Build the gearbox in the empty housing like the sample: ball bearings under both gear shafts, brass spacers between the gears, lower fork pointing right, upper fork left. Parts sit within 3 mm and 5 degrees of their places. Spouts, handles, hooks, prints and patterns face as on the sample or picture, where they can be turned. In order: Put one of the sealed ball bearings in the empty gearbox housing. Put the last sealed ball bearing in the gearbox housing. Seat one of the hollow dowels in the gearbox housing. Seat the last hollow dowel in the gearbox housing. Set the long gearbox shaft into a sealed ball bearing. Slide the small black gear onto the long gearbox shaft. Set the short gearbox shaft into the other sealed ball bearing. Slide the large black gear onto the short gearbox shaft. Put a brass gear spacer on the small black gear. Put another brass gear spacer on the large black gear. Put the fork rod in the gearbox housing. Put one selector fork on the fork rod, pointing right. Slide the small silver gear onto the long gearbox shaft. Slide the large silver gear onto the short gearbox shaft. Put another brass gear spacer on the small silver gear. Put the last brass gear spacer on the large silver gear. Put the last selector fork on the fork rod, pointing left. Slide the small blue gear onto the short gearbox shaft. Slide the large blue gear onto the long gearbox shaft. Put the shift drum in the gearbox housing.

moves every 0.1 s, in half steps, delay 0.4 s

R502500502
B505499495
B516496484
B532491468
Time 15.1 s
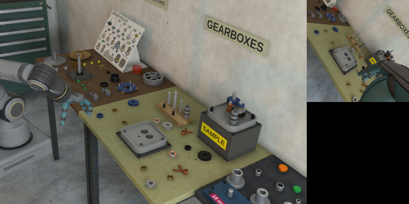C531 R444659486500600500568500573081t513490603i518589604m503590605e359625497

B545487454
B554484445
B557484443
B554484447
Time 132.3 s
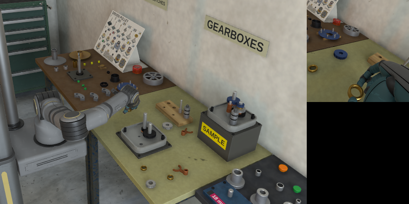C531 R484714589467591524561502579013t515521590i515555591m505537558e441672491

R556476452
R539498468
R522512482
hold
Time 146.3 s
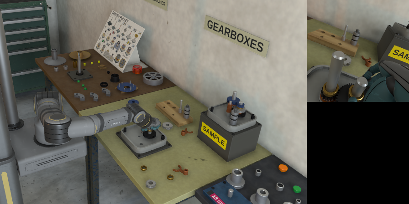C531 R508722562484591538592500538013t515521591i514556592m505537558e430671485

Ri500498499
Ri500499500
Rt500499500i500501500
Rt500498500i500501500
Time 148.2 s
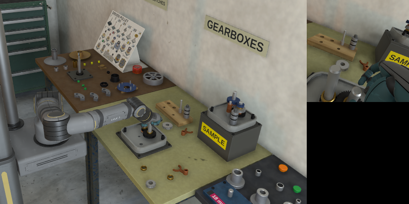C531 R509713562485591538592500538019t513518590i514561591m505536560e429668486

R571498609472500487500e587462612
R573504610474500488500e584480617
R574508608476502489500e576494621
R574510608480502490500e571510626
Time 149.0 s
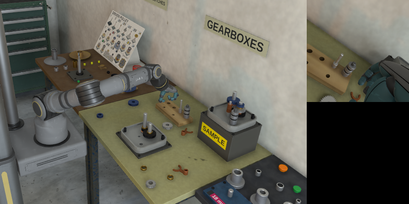C531 R529700591495599511592501538018t513518590i514561591m505536562e454651516

R540526554495500496500
R524530530
R513524512
R505512504
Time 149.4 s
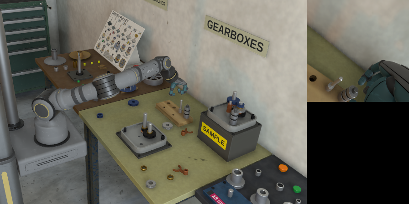C531 R541701610499600502592500538018t513518590i514561591m505536562e464657539

hold
hold
hold
hold
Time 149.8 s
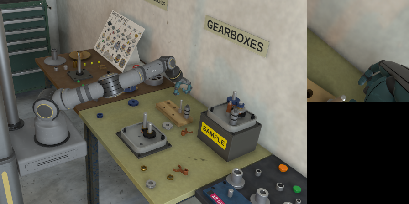C531 R547706617500600500592500538018t513518590i514561591m505536562e467662550

hold
hold
R499500498
hold
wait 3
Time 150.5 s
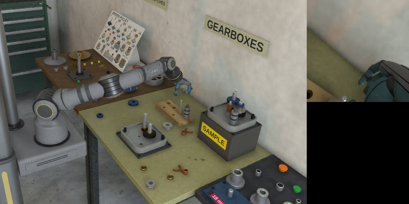C531 R547706617500600500592500538018t513518590i514561591m505536562e467662551

Rt501498504i499503505m500500504
Rt501491511i500512512m499504519
Rt502480514i502522513m499522536
R500498500t501475509i505522507m500544537
Rt499482503i505514501m501547523
Rt498490499i505506499
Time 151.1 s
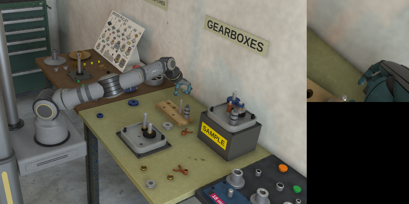C531 R547706617500600500592500538020t514517592i514563595m505536565e467662550

Rt498496499m501517500
Ri501501500m500507500
Rm500503500
Rt500502501i500495501m500496500
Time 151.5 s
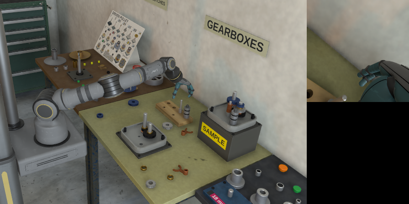C531 R547706617500600500592500538079t514492604i518588605m505579606e467662550

R500502500t500508501i500489501m500490500
R498506499t500512501i500488501m500488500
R498510499t500511501i500492499m500488500
R498510499t500509500i500492499m500488500
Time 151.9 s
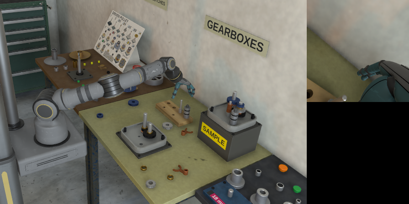C531 R547706617500600500592500538081t513490603i520589604m505589605e467662550

R500508500t500505499i500490500m500488500
R500508500t500503498i500488500m500488500
R500510500t500507499i500488500m500488500
R501510498t500511500i500490500m500495500
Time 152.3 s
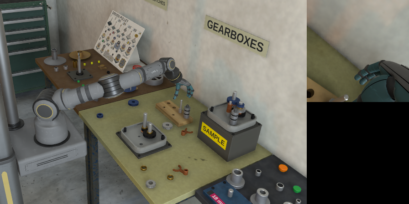C531 R546707617500600500592500538061t513502606i520575606m505576605e467662550

R501510498t500512500i500494500m500495500
R501508498t500511500i500496500m500496500
R500510500t500501500
R500510500t500505499i500496499m500495499
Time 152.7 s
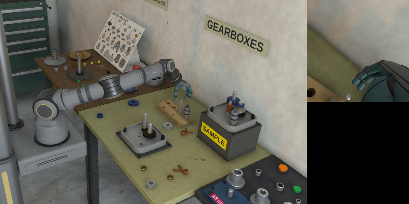C531 R546709617500600500592500538040t513508604i520562606m505561605e467663550

R500510500t500503500i500500499m500499500
R500510500t500504499i500499499m500499499
R501510498t500508499i500497500m500497499
R501512498t500501500i500501501m500501500
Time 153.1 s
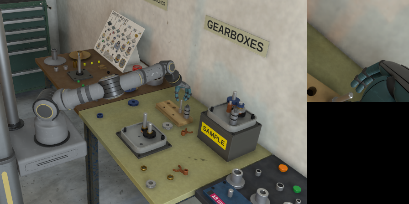C531 R546711617500600500592500538026t513518605i520556606m505557605e467663550

R501510498t500504500i500499500m500499500
R500510500t500497501i500503500m500503501
R500508500
R500508500
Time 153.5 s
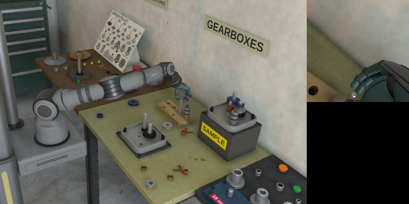C531 R546713617500600500592500538017t513524604i520554605m505554604e467664550

R500506500t500499500
hold
hold
hold
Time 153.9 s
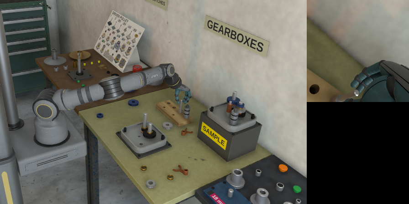C531 R547715617500600500592500538021t513523604i520556605m505556605e467664549

Rt500503500i500498500m500497500
Rt500505500i500496500m500495500
Rm500495500
Rt500504500i500496500m500495500
Rt500504500i500496500m500495500
Rt500504500i500496500m500495500
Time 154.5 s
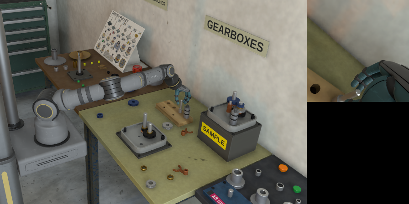C531 R547715617500600500592500538021t513523604i520557605m505556605e467665549

Rt500504500i500496500m500495500
Rt500504500i500496500m500495500
Rt499500500i500496500m500499500
Ri500495500
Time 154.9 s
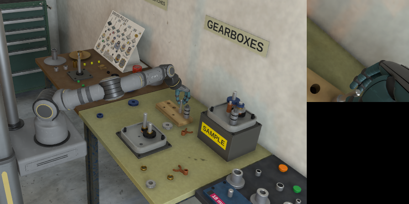C531 R547715617500600500592500538010t513528604i520552605m505550606e467665549

Rt500505498i500499499m500497498
Rt501507498
R500498500
R500486500t501505499
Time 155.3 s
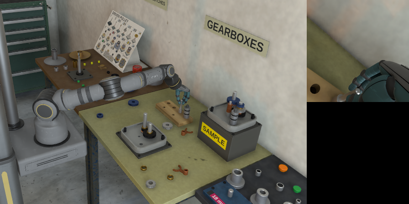C531 R546715617500600500592500538004t513530605i520548605m505546606e467665549

R498470499i499498499
R498452499i499497499e496490499
R492442500500502500500
R470438501500506500500
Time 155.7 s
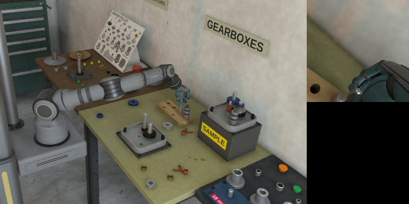C531 R547715617500600500592500538003t513531604i521548605m505545605e467665549

R441440503500512500500
R407454503500520500500t500505498i499497499
R385470499500526500500e460424459
R373486491499530502500
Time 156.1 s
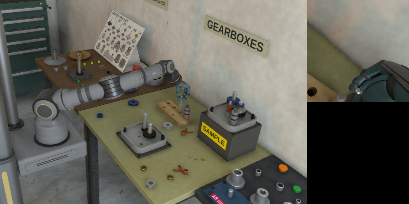C531 R546709617500600500593500538002t513531604i520548605m505545605e467663549

R370492482499532502500
R374496468499534502500e440428469
R380494453499538502500e434432470
R393496432499540502500e429438464
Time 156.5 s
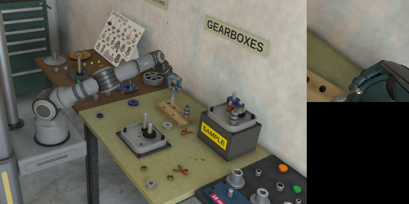C531 R533700618501600500596499528002t513532604i520548605m505545605e462651544

R405494415499542502500e420442461
R425496396499542502500e418450454
R445496385499542502500e422462447
R467496375499540502500e432478440
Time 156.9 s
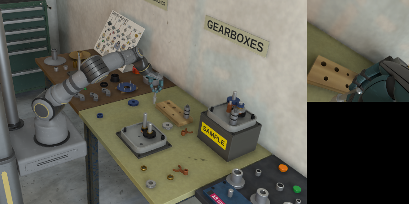C531 R510699613501600500600499508002t513532604i520548605m505545605e452638538

R482496371499536502500e443492433
R498500370499534502500e452504431
R509504373499530502500e460512433
R517514388499526502500
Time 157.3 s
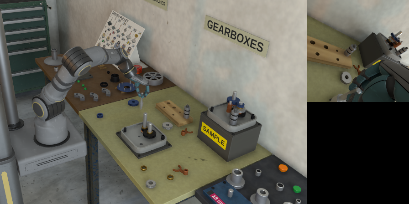C531 R496699596501600500599499483002t513532604i520548605m505545605e437629530

R518524407500520500500
R515532436500514500500
R510532461
R505522483
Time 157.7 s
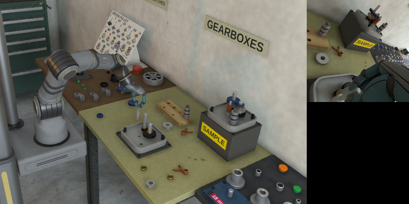C531 R494699574500600500593500463002t513532604i520548605m505545605e428629518

hold
R502502501498502499500
hold
hold
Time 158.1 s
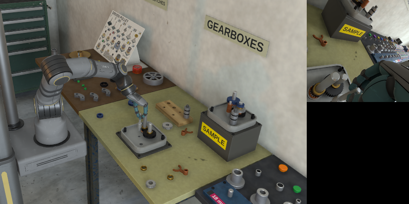C531 R497704561500600500589500454002t513532604i520548605m505545605e425630513

hold
R501508498
R501518496
R501524496
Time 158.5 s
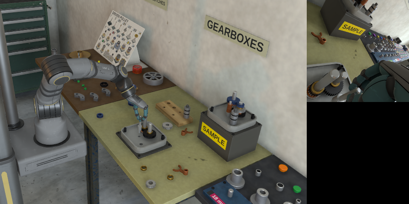C531 R497705560500600500588500453002t513532604i520548605m505545605e425630514

R501522498
R500516500
R500510500
R500508500
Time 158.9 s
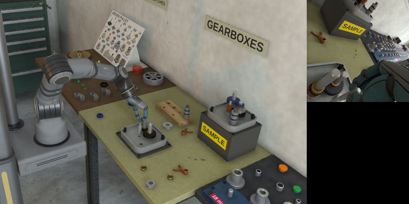C531 R497706560500600500588499453002t513532604i520548605m505545605e426630514

R499508502499500498500
R499514504497500497500
R496518505495500494500
R497520503
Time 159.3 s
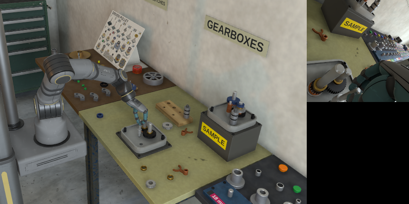C531 R497710559500600500588499453002t513532604i520548605m505545605e427630515

R499518502
R502512501498500499500t499505499i499496499m500499500
hold
hold
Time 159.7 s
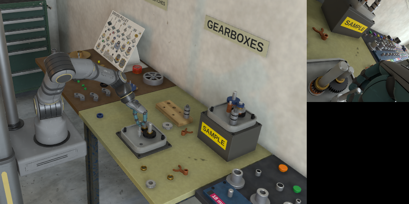C531 R496712560502600498588497453002t513532604i520548605m505545605e427629517

hold
hold
hold
hold
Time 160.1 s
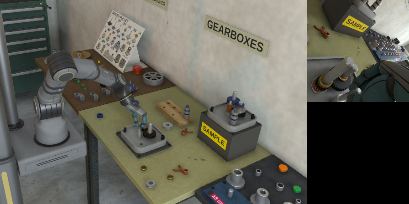C531 R496715560503600497588496453002t513532604i520548605m505545605e429629518

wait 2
R502502501t500502499i500498499
Rt500499500i500499500m500499500
Ri500501500m500501500
Rt500499500i500502500m500502500
Rt500498500i500503500m500504500
Rt500497500i500503500m500504500
Rt500492500i500508500m500511500
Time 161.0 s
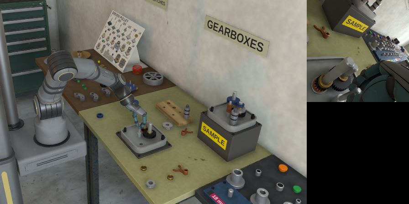C531 R496715560503600497588496453003t513531604i520548605m505545606e429629518

Rt500489500i500511500m500513500
Ri500508500
hold
hold
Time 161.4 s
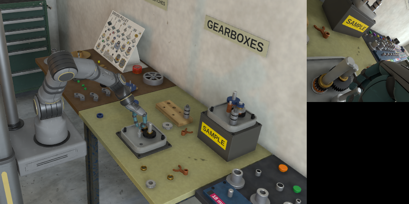C531 R496715560503600497588496453008t513529605i520551605m505548605e429629518

hold
hold
hold
R500492500
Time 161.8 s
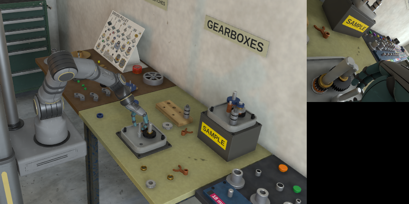C531 R496715560503600497588496453029t513519605i520560605m505561606e429629518

R500478500
R502456501
R506434500500498500500e478502477
R523422501502494501500
R546422499501486502500
R575444502501480502500
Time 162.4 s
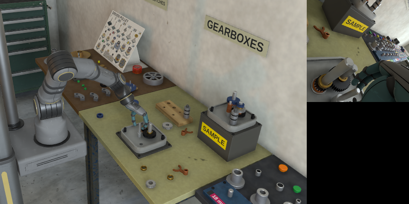C531 R496714560503600497588496453030t512518605i520561605m505561606e428629518

R600480507501472502500
R615516514501472502500e578538505
R619542521501472502500e594552506
R614560530502476501500e601564512
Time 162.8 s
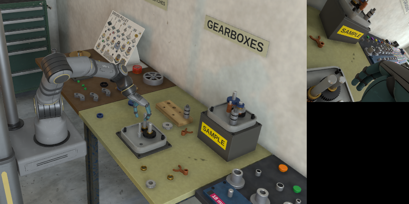C531 R500701560503600497590496456030t512518605i520561605m505561606e425630514

R608568537502478501500e598568521
R603572546502482501500e593572532
R600570551502484501500e587574545
R590570554501488498500e578574553
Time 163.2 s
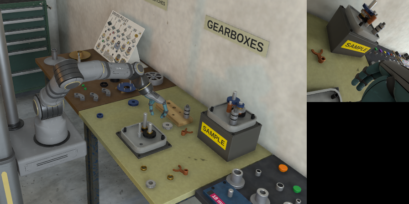C531 R518701562501600499596499471030t512518605i520561605m505561606e437635514

R576566552501492498500e564570553
R556558542
R535548529501498498500
R518534516
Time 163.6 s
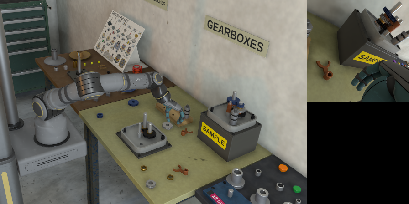C531 R536712569499600500598501483030t512518605i520561605m505561606e454648519

R507518506
hold
R500500500
R500500500
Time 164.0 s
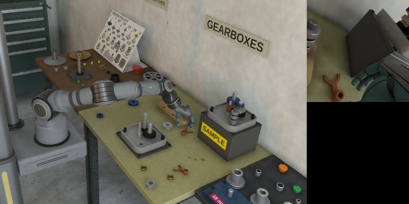C531 R547723577499600500599501486030t512518605i520561605m505561606e463658528

hold
R500508500
R500520500
R500530500
R500532500
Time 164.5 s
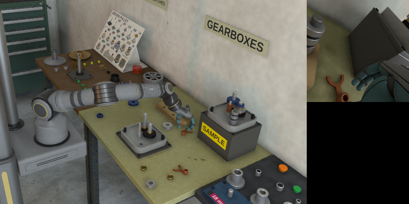C531 R548725578500600500599500486030t512518605i520561605m505561606e464660529

R500526500
R500520500
R500512500
hold
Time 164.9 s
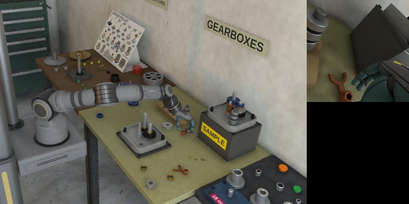C531 R548729578500600500599500486030t512518605i520561605m505561606e464661529

hold
hold
hold
hold
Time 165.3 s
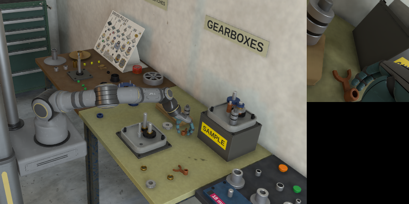C531 R548732577500600500599500486030t512518605i520561605m505561606e465662529

R500498500
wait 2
R500498500t500506500i500495500m500494500
hold
Ri500495500m500494500
Rt500505500i500495500m500494500
Rt500504500i500495500m500494500
Rt500505500i500495500m500494500
Rt500499500i499500500m500494500
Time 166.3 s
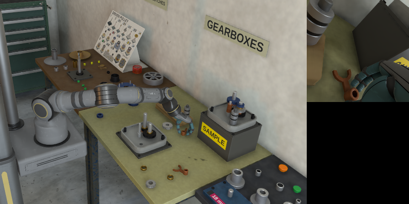C531 R548732577500600500599500486023t513522605i520557605m505557606e465662529

Rt501507498i499497499m500497498
Rt501515495i499494498m500494496
Rt502522492i499491497m499493495
R500492500t501517494i499492497m499494496
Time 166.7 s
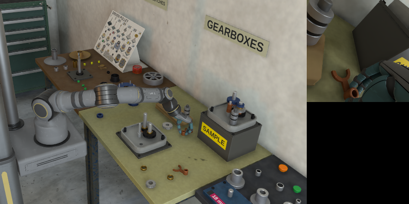C531 R548732577500600500599500486015t513525605i520553606m505551606e465662529

R500480500t501513496i499493498m499495498
R498458499m500495498e493488494
R496436499e490478493
R487416494500504500500e482464490
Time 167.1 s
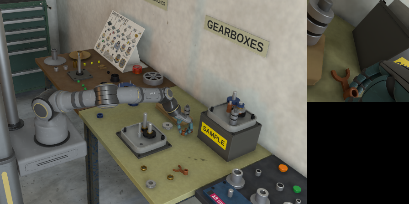C531 R548732577500600500599500486012t513526604i520552605m506550605e465662529

R474400490500510500500t501514495i498492497m500493497e472446489
R451398483500520500500t501516495i498491497e459434483
R428406476499528502500t502517494m500492497e448428480
R409426468499536502500e440426478
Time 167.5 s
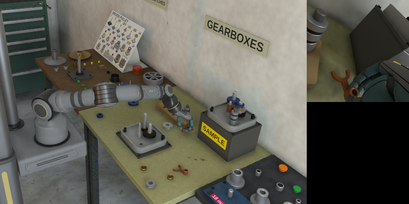C531 R548726577500600500599500486012t513527604i520552605m505550605e464660528

R396448462499542502500i498490497e433428480
R391464461500544500500e430432483
R389478460500546500500e428440489
R390484463499544502500e429446493
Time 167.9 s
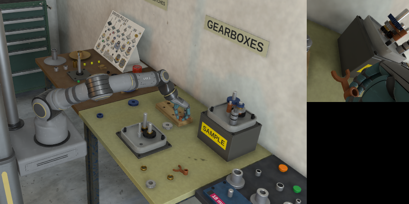C531 R541709575501600500597499477011t513527604i520552605m505550605e457649526

R391488461499544502500e428450497
R398490463499542502500e431456500
R408494466499538502500e439466500
R428504474499530502500
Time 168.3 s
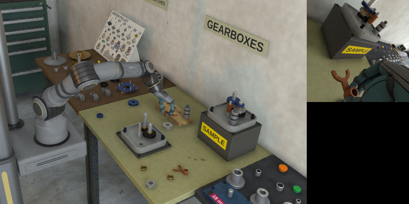C531 R522702568501600500588499453011t513527604i520552606m505550605e445637522

R451516483499522502500
R474520490
Rt500512496i499493497m500495497
R498504499
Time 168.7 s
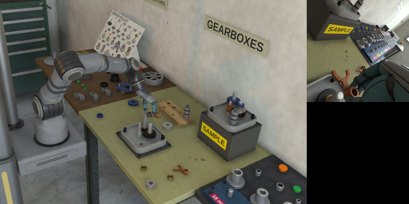C531 R504700562501600500574499433011t513527604i520552606m505550605e433629522

hold
hold
hold
R498510501502506494500
